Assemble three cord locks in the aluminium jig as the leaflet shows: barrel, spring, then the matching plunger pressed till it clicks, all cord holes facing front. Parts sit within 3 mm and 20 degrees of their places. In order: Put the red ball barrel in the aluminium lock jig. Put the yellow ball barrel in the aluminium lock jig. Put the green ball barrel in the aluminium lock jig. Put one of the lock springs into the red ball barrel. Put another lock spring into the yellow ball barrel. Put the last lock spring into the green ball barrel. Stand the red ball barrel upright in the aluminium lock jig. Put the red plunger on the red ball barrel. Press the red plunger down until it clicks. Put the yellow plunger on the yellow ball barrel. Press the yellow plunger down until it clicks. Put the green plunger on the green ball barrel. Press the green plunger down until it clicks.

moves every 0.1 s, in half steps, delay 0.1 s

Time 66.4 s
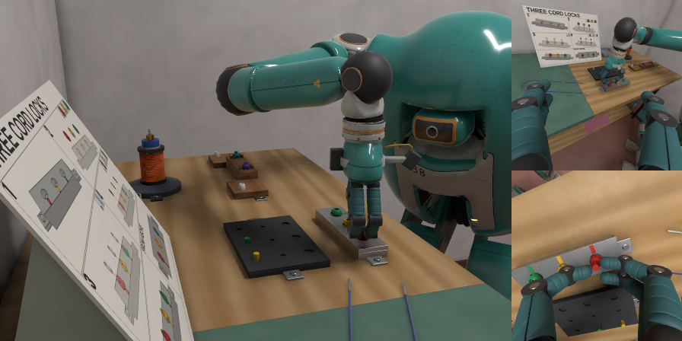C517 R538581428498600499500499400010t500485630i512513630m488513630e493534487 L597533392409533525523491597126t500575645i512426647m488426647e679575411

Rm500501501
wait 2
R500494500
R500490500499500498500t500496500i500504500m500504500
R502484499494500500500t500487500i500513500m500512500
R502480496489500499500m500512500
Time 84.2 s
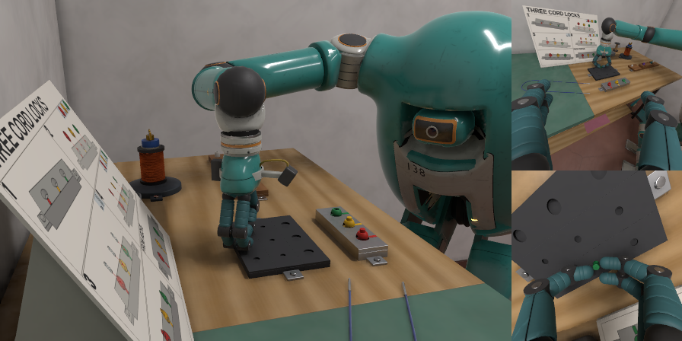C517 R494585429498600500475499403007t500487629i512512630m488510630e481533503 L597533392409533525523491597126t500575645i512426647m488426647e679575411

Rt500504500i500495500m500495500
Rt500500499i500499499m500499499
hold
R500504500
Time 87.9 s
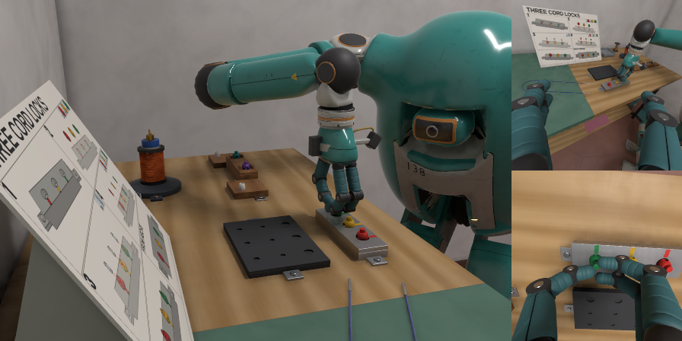C517 R532581451499600499537499407001t500489630i512509631m488505630e480534505 L597533392409533525523491597126t500575645i512426647m488426647e679575411

Rt500497500i500503500m500503500
Rt500496500i500504500m500504500
Rt500496500i500504500m500504500
Rt500497500
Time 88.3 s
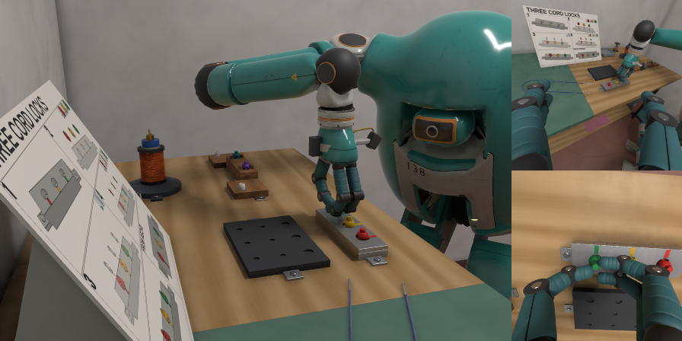C517 R532581451499600499537500407006t500487629i512512631m488508630e481534505 L597533392409533525523491597126t500575645i512426647m488426647e679575411

hold
hold
Rt500501500m500503500
hold
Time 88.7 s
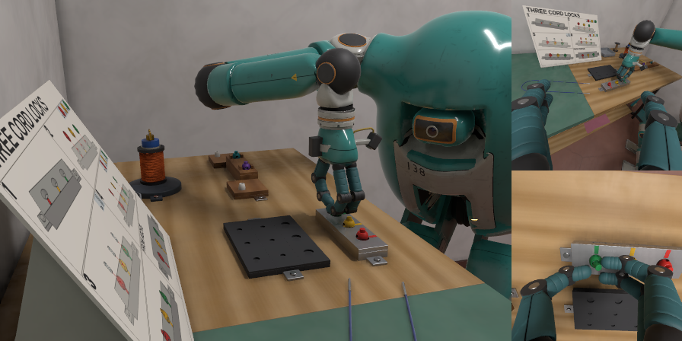C517 R532581451499600499537500407010t500484629i512514631m488510630e481534505 L597533392409533525523491597126t500575645i512426647m488426647e679575411

Rm500503501
hold
hold
R500496500
R500490500t500496500i500504500m500505500
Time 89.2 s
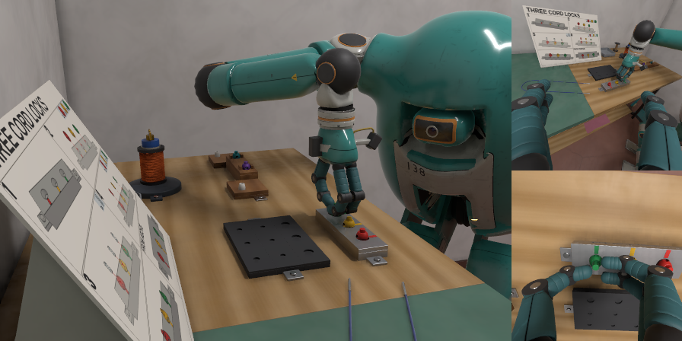C517 R532581451499600499537500407011t500485629i512514631m488513631e481534505 L597533392409533525523491597126t500575645i512426647m488426647e679575411

R500484500496498498500t500488500i500512500m500513500
R503480497489498496500t500487501i500512500m500513500
R506482489483500493500
R510486481482500492500t500496500
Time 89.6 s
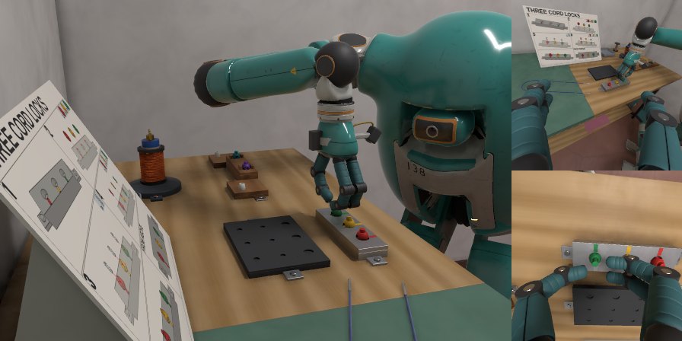C517 R532578451500600495538496408028t500477630i512522631m488522631e480532506 L597533392409533525523491597126t500575645i512426647m488426647e679575411

R515492474479500491500
R519494470479500491500
R516500476483500493500
R511504482490500495500
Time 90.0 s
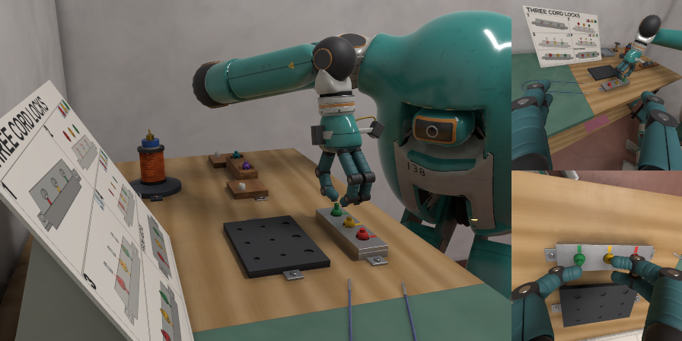C517 R535576445506598481538480410037t500472630i512526631m488526631e479534508 L597533392409533525523491597126t500575645i512426647m488426647e679575411

R505506490
R502506496
R500508500
R498510501
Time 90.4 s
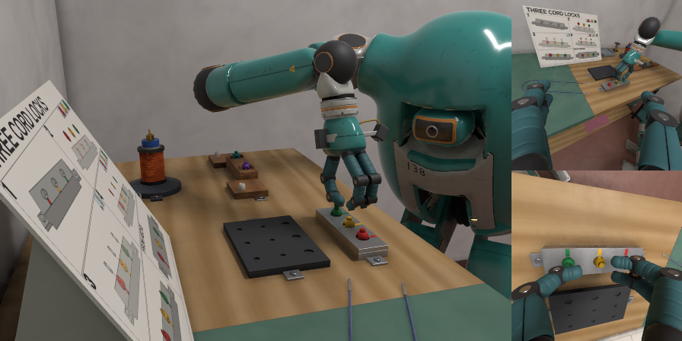C517 R537577443508597477537475410037t500473630i512526631m488526631e479536508 L597533392409533525523491597126t500575645i512426647m488426647e679575411

R500514503
R500518503
R498522504
R500526503t500498502e497508508
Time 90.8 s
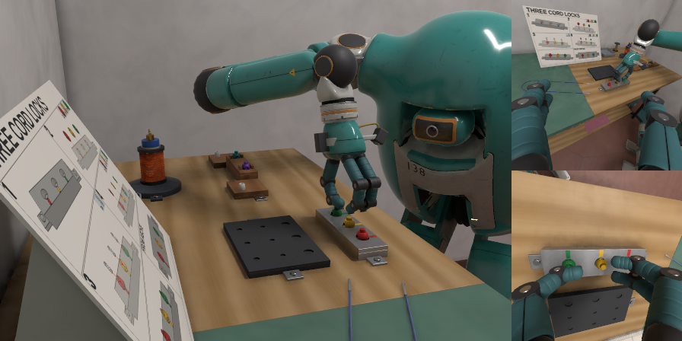C517 R537578443508597477537475411035t500474628i512526631m488526631e479536508 L597533392409533525523492597126t500575645i512426647m488426647e679575411

R498524501t500497503
Rt500496504
R500514497t500495505
R503506495t500494506
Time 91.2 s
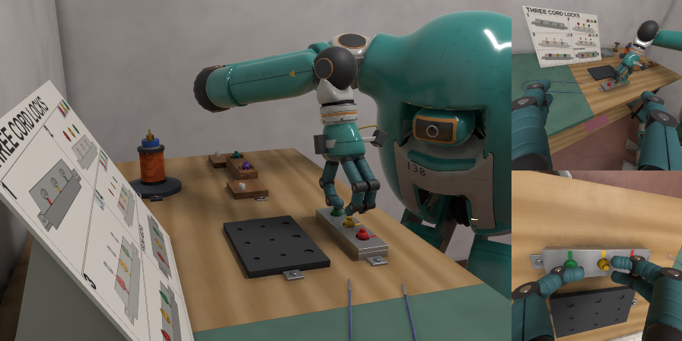C517 R537579444507597478538477410034t500476626i512526631m488526631e479536508 L597533392409533525523491597126t500575645i512426647m488426647e679575411

R503498495t500494506
R503492497t500494505
R500490500
R498490501
